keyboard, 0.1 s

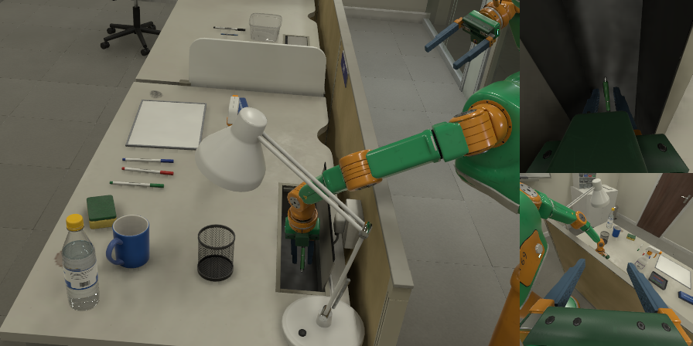R 465 491 1334, -76 48 -44, -55 -11 83, 80. L 175 987 1162, 11 97 20, -99 10 9, 26. Camera 1071, 4 54 84, 100 -7 0

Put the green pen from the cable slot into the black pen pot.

L> f4
